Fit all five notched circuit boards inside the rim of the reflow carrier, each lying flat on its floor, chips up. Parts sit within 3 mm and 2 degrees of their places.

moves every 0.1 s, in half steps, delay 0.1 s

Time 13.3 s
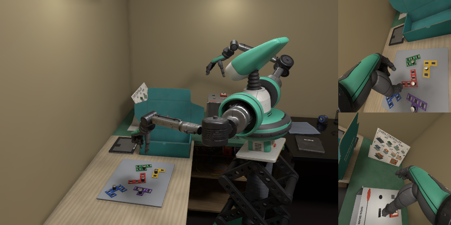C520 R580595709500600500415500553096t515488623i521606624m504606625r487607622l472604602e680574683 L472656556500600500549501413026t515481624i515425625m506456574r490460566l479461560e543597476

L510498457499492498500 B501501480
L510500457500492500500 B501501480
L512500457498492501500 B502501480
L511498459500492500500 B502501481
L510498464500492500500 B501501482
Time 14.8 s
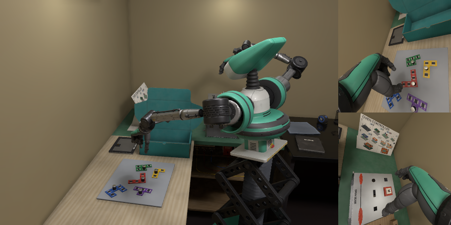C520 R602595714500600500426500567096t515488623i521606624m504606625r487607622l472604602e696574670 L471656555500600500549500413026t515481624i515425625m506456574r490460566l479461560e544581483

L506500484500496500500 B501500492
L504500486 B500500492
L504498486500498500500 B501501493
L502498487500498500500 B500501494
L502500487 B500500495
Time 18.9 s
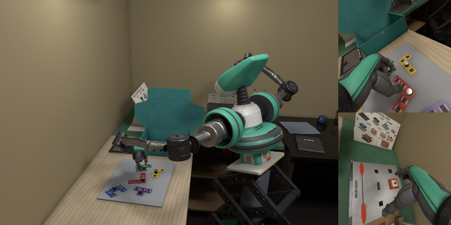C520 R606615714500600500429500570096t515488623i521606624m504606625r487607622l472604602e693615683 L469687564526596489459501409026t515481624i515425625m506456574r490460566l479461560e512626502

L498514451493532492500
L500506473
L501502489498504499500
hold
hold
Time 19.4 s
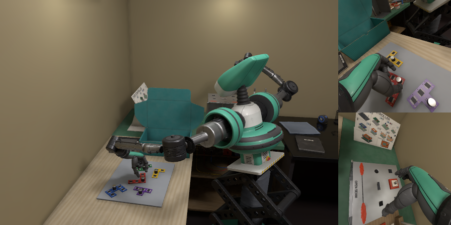C520 R607615714500600500429500570096t515488623i521606624m504606625r487607622l472604602e693615683 L469690555528594480441501419026t515481624i515425625m506456574r490460566l479461560e508630506

L500510500t500497500i500501500
L500520500t500495500i500504500
L500530500498500501500
L500532500t500496500
L500524500t500497500i500503500
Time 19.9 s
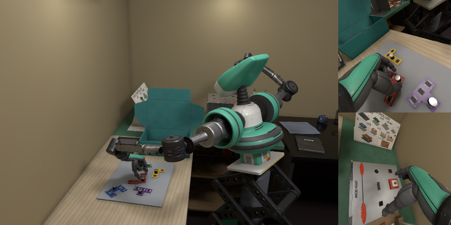C520 R607615714500600500429500570096t515488623i521606624m504606625r487607622l472604602e693615683 L469694555528594480441500419020t515477624i516428625m506456574r490460566l479461560e507630507

L500514500
Lt500497500i500503500
L502502499t500497500i500503500
Li499503500
Lt499497500i499503500
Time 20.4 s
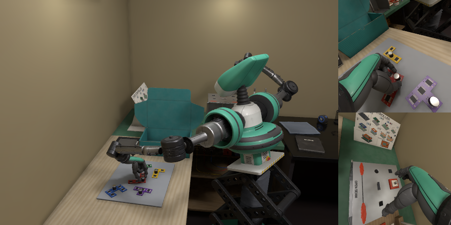C520 R606615714500600500429500570096t515488623i521606624m504606625r487607622l472604602e693615683 L469697555528594479441500419014t515473624i516432625m506456574r490460566l479461560e507631507

Lt500497500i500503500
Lt500497500i500504500
Lt500497500
Lt500497500i500504500
Lt500497500i500504500
Lt500497500i500504500
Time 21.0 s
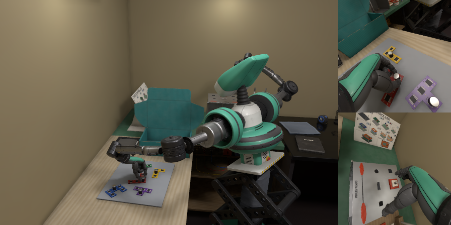C520 R606615714500600500429500570096t515488623i521606624m504606625r487607622l472604602e693615683 L469697555528594479441500419007t515468624i515437625m506456574r490460566l479461560e507631507

Lt500499500i500501500l500500499
Lt500495498i501505498m500500498r500500498l500500498
Lt501490497i502509497m500500497r500500497l501500497
Li502510497m500500497r500500497
Lt501489497i501510497m500500497r500500497l501499497
L500496500m500500497r500500497
L500476500m500500497r500500497l501500498
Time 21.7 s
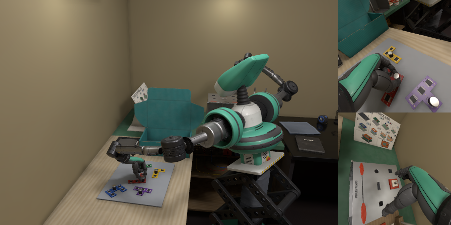C520 R606615714500600500429500570096t515488623i521606624m504606625r487607622l472604602e693615683 L469697555528594479441500419004t515467624i516439625m506456571r490460563l479460556e507631507

L499454502m500500497r500500497l500500498
L491448511501496502500
L480454525500492500500m500500497r500499497l500500498
L461468551500482500500
L443480575500472500500m500500497r500499498l500499498
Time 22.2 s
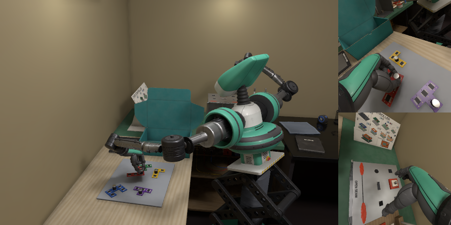C520 R607615714500600500429500570096t515488623i521606624m504606625r487607622l472604602e693614683 L466687559529594481445500417004t515467624i515439625m507456566r490460559l479460553e507630507

L433490592501466502500
L435496598501466502500m500499497r500499499e461518566
L442500600501464502500
L446500601501464502500r499499499l500499499
L453500603501464502500
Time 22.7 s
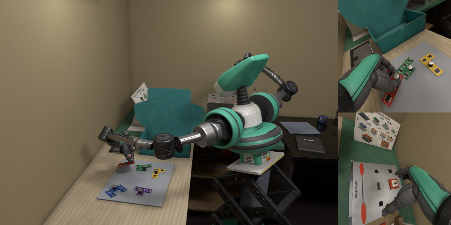C520 R606615714500600500429500570096t515488623i521606624m504606625r487607622l472604602e693615683 L451685583533594490472500404005t515467624i515439625m507455563r490458557l478459552e497635523

L457500604501464504500
L464500606501464504500
L469500607501464504500
L473500608501464504500
L479500608501464502500e491498548
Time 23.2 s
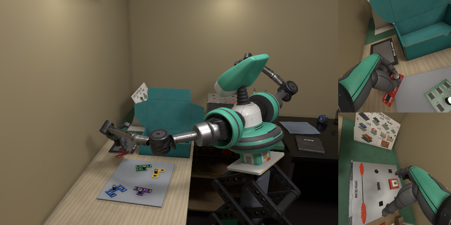C520 R606615714500600500429500570096t515488623i521606624m504606625r487607622l472604602e693615683 L441685611533594501503500400005t515467624i515439625m507455562r490458556l478458551e492639538

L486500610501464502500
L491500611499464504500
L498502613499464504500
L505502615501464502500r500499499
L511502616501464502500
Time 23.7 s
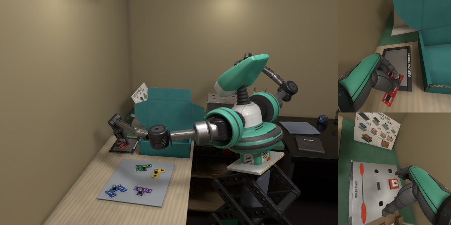C520 R606615714500600500429500570096t515488623i521606624m504606625r487607622l472604602e693615683 L439685640530595510534499406005t515467624i515439625m507455562r490458556l478458551e490639552

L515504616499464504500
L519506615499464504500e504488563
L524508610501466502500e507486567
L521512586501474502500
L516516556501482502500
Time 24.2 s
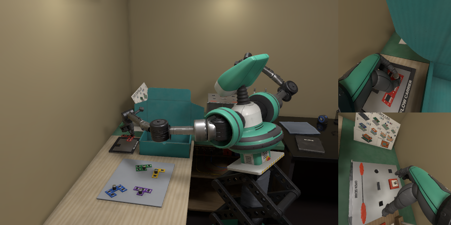C520 R607615714500600500429500570096t515488623i521606624m504606625r487607622l472604602e693615683 L443686669525595518560499420005t515467624i515439625m507455562r490457556l478458551e491637568

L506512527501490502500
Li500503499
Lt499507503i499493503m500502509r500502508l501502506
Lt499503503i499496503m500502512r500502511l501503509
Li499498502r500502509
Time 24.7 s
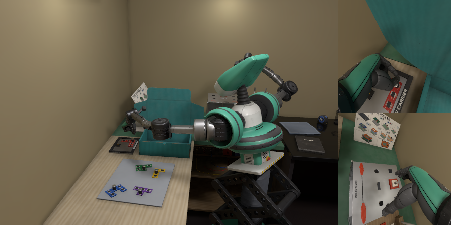C520 R606615714500600500429500570096t515488623i521606624m504606625r487607622l472604602e693615683 L444688674523595520565500424000t516461623i516443624m507457567r490459559l478460554e492637573

Lt500496500i501504500
Lt500496500i501504500
Lt500508500i499495500
L499498498t500515500i499487500
L498500494t500519500i499482500
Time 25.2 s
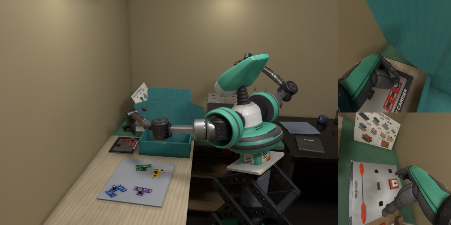C520 R606615714500600500429500570096t515488623i521606624m504606625r487607622l472604602e693615683 L444688674523595520565500424000t515463625i516442626m507457574r490460566l479461560e492637573

L497500490t500515500i500485500
L497502488
L494500487500498500500
L494502487
L497502488
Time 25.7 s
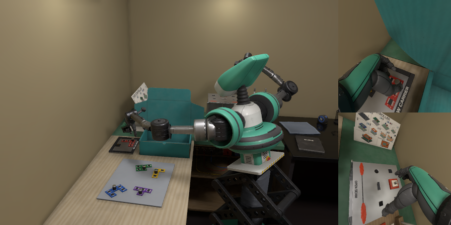C520 R606615714500600500429500570096t515488623i521606624m504606625r487607622l472604602e693615683 L443688672523595520566500424025t515481625i516425626m507457574r490460566l479461560e492637571

L497502490i499500500
L498500492
hold
hold
L500500500t500499500i500501500
L500510500t500494500i500506500
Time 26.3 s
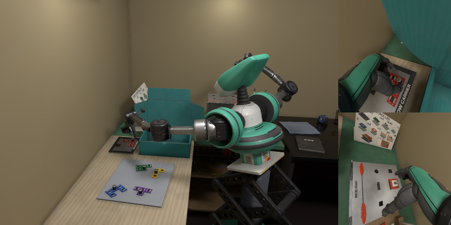C520 R606615714500600500429500570096t515488623i521606624m504606625r487607622l472604602e693615683 L443689670523595520566500424026t515482625i515424626m507457574r490460566l479461560e491638569

L500522500
L500530500t500494500i500506500
L500530500t500495500i500506500
L500522500t500495500i500506500
L500514500t500495500i501506500
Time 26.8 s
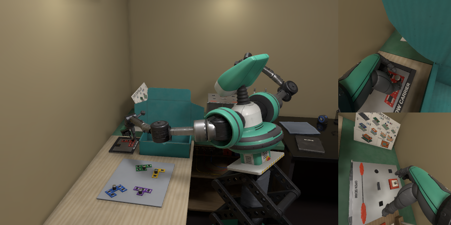C520 R606615714500600500429500570096t515488623i521606624m504606625r487607622l472604602e693615683 L443694670523595520565500424015t515475625i515431626m507457574r490460566l479461560e492640570

Lt500495500i501506500
Lt500495500i501506500
Lt499495500i500506500
L499500498t500498499i500503499
Lt501494498i501507498m500500499r500500499l500500499
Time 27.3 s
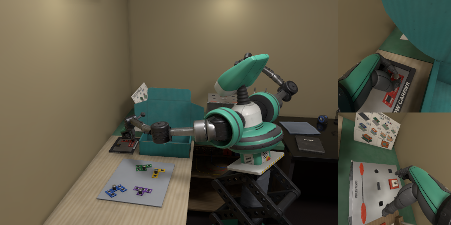C520 R606615714500600500429500570096t515488623i521606624m504606625r487607622l472604602e693615683 L443696670523595520566500424006t515469625i516439626m507457574r490460566l479461560e492641571

Lt501489496i502510496m500500497r500500497l501500497
Lt501487496i502512496
Lm500500497r500500497l501499497
Lm500500497r500500497l501499497
Lm500500497
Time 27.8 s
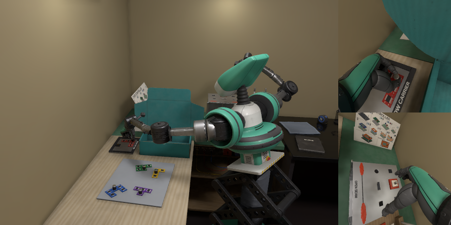C520 R606615714500600500429500570096t515488623i521606624m504606625r487607622l472604602e693615683 L442696670523595520566500424004t515468624i516440625m507457571r490460563l479461557e492641570

L501498502m500500497r500500497l500500498
L504498507m500500497r500499497l500500498
L508498512
L511498518500502500500m500500497r500499498l500499498
L512498519500504500500
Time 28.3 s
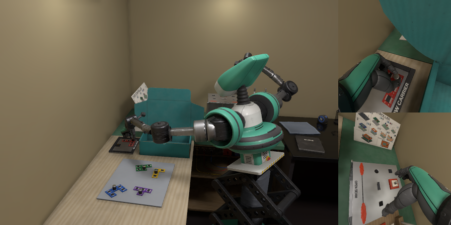C520 R606615714500600500429500570096t515488623i521606624m504606625r487607622l472604602e693615683 L443696671523595520566500425005t515468624i516440626m507457567r490459559l479460553e492641571

L509498516
L505498509m500499498r500499499l500499499
L506498507
L506500507
Lr499499499
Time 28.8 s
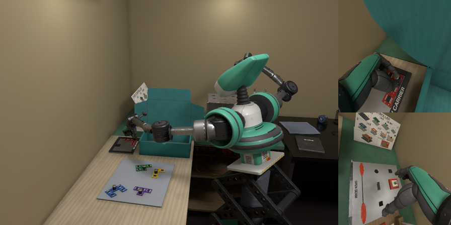C520 R606615714500600500429500570096t515488623i521606624m504606625r487607622l472604602e693615683 L445696674524595519564500423005t515468624i516440626m507456564r490458557l478459551e493641574

hold
L502500499
hold
hold
hold
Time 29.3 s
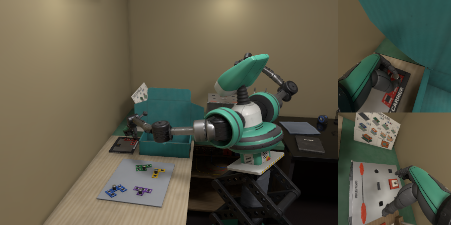C520 R606615714500600500429500570096t515488623i521606624m504606625r487607622l472604602e693615683 L446696675524595520564500423005t515468624i516440626m507455563r489458556l478459551e493641574

L500498500t501494498i501506498
Lt501500500i500501500
Lt500501500i500499500
Lt500501500i500498500
L500498500t500502500i500498500
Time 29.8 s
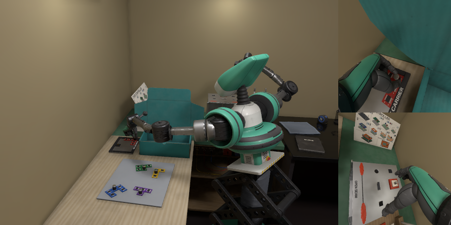C520 R606615714500600500429500570096t515488623i521606624m504606625r487607622l472604602e693615683 L446696675524595520564500423008t515470624i516439626m507455563r489458556l478459551e493641574

L500494500t500502500i500497500
L500478500t500508500i499491500m500500502r500500503l500500502
L499460496t500511500i499488500m500501507r500501504l500501503
L495454483501496502500t500509500m499501509r501503504e489474476
L489460464499490502500r500501505l501502505e488472458
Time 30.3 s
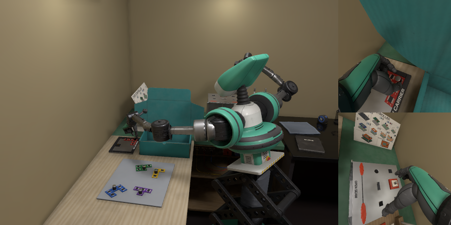C520 R606615714500600500429500570096t515488623i521606624m504606625r487607622l472604602e693615683 L445691675523595520564500424022t515479624i515428626m507456568r490458559l478459553e493640574

L477470430497482503500m500500504r500501505l500501503e485474427
L471478400495474504500m500500502l500500503e487476404
L467490380493468504500m500500502l500500502e494480393
L468494376493466504500r500500502l501501502e503484395
L474498374493466504500l501500501e509486402
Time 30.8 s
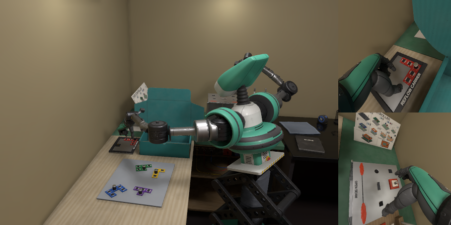C520 R606615714500600500429500570096t515488623i521606624m504606625r487607622l472604602e692615683 L439685652515597520579500439026t515482624i515425626m506457574r490460565l478460558e489633554

L478502373493466504500l501500501
L478498375492466502500
L482498374492466502500
L486498375490466503500
L489500376490466503500
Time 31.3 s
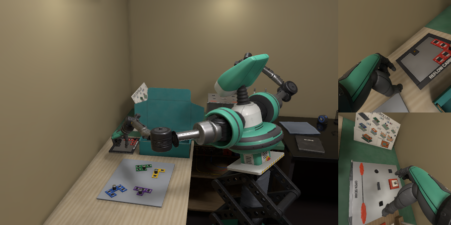C520 R606615714500600500429500570096t515488623i521606624m504606625r487607622l472604602e692615683 L432685620506598518594500466026t515482624i515425626m506457574r490460566l479461559e494631530

L493500375490466501500
L495500374492466500500
L498500373492466500500
L503500374491466498500
L507498375489466499500
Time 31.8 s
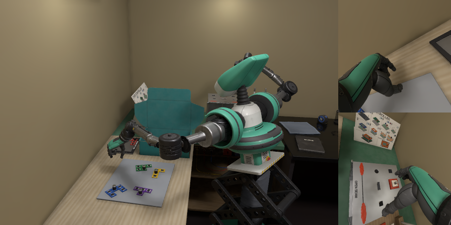C520 R606615714500600500429500570096t515488623i521606624m504606625r487607622l472604602e692615683 L431685587500599512600500496026t515482624i515425626m506457574r490460566l479461559e504630511

L509500374489466499500
L513502373491466498500
L515504375491466496500e549500454
L518508378491468496500e549506461
L519512386493470496500e548502465
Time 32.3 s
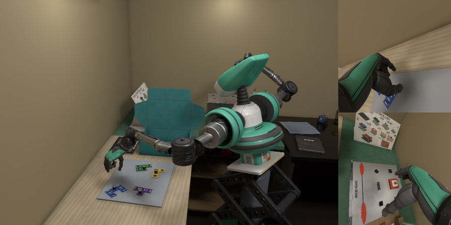C520 R607615714500600500429500570096t515488623i521606624m504606625r487607622l472604602e692615683 L433686554499600504596500527026t515482624i515425626m506457574r490460566l479461559e517629498

L516516412495476497500
L511516445496484499500
L505510476
L502504493
hold
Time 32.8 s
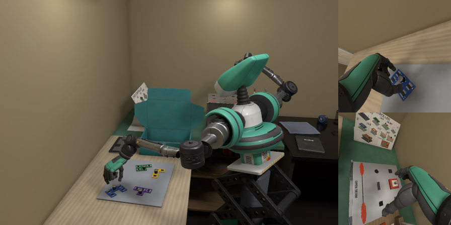C520 R606615714500600500429500570096t515488623i521606624m504606625r487607622l472604602e692615683 L436689537500600500591500541026t515482624i515425626m506457574r490460566l479461559e525629492

hold
L502510499t500495500i500507500
L501522498
L501530498t500495500i500507500
L500530500t500496500i500507500
L500522500t500496500i500507500
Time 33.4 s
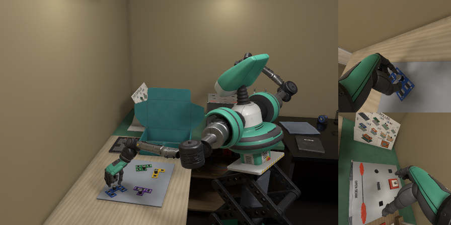C520 R606615714500600500429500570096t515488623i521606624m504606625r487607622l472604602e692615683 L437694537500600500591500541018t515477624i515432626m506457574r490460566l479461559e524629492

L500514500t500496500i500507500
Lt500495500i501507500
Lt500495500i501507500
Lt500495500i501508500
Lt500499500i500504499
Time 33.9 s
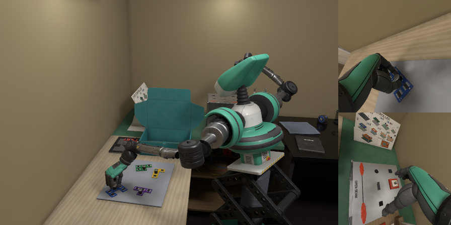C520 R606615714500600500429500570096t515488623i521606624m504606625r487607622l472604602e692615683 L436697537500600500591500541007t515471625i516441627m506457574r490460566l479461559e524629493

Lt500495498i501508497m500500499r500500499
Lt501490497i502512495m500500497r500500497l500500498
Lt502485496i502511495
Li502509495m500500497r500500497l501500497
Lm500500497r500500497
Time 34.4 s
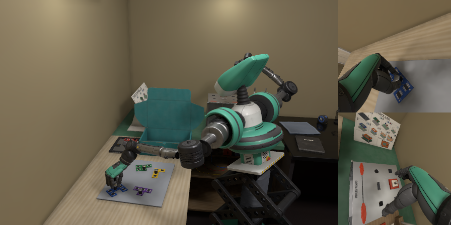C520 R606615714500600500429500570096t515488623i521606624m504606625r487607622l472604602e692615683 L437697537500600500591500541006t515471624i516444626m506457572r490460564l479461557e524629493

Lt501488497i502512496m500500497r500500497l501499498
L500496500m500500497r500500497l500500498
L500474500
L499452502m500500497r500499497l500500498
L496450514500508500500
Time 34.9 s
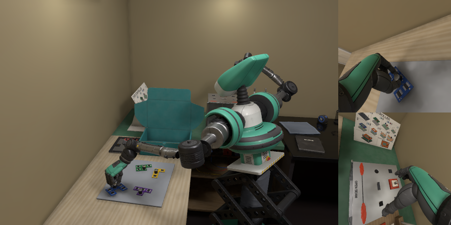C520 R606615714500600500429500570096t515488623i521606624m504606625r487607622l472604602e692615683 L436693537500600500591500541006t515470624i516443626m506456568r490460560l479461554e524628492

L491460532499520498500
L483472563499540498500m500500497r500499498l500499498
L476482590500556500500
L475492607500566500500
L478496611500570500500m500499499r500499499l500499499
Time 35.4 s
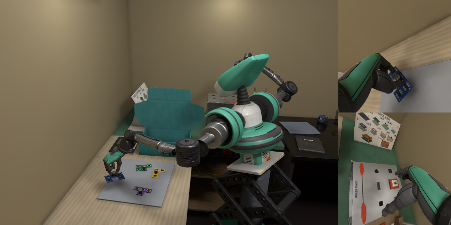C520 R606615714500600500429500570096t515488623i521606624m504606625r487607622l472604602e692615683 L433685552500600500599500510006t515470624i516443626m506456564r490459557l478459552e521628495

L483498611500572500500
L486500610500572500500
L491500611500572500500
L495500612500570500500
L500500613502570499500
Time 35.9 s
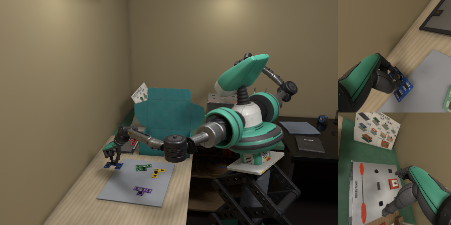C520 R606615714500600500429500570096t515488623i521606624m504606625r487607622l472604602e692615683 L429685581500600498586499449006t515470624i516443626m506455563r490458556l478458551e509629505

L503500612502572499500
L507498610501572502500e454500572
L514498611501572502500
L517496610501570502500
L521502608500570500500
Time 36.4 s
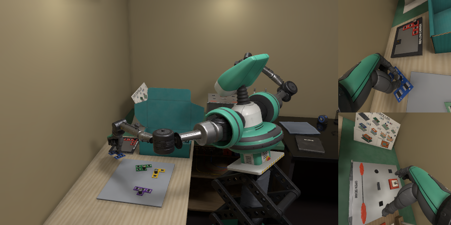C520 R606615714500600500429500570096t515488623i521606624m504606625r487607622l472604602e692615684 L431685610499600498539499408006t515470624i516443626m506455563r490458556l478458551e496630523

L526502609501572502500
L529504608501572502500
L533506607501570502500
L533508599501564502500e498506634
Re503494495 L528512575501548502500
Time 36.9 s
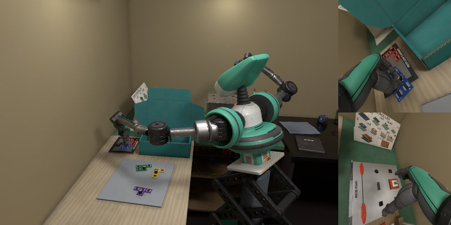C520 R606615714500600500429500570096t515488623i521606624m504606625r487607622l472604602e692615684 L439686638498600499477499403006t515470624i516443626m506455563r490458556l478458551e490634553

L518512547501530502500
L508508519500514500500
L501502504
hold
hold
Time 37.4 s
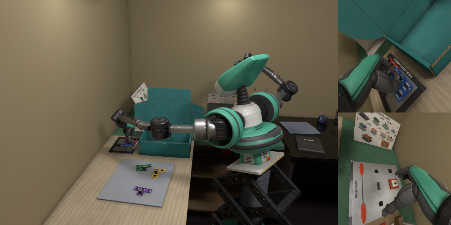C520 R606615714500600500429500570096t515488623i521606624m504606625r487607622l472604602e693615683 L442688646497600500459499409006t515470624i516443626m506455563r490458556l478458551e491635570

L500500500500500500500
hold
L500506500
L499518498
L500526500498500501500
L500530500
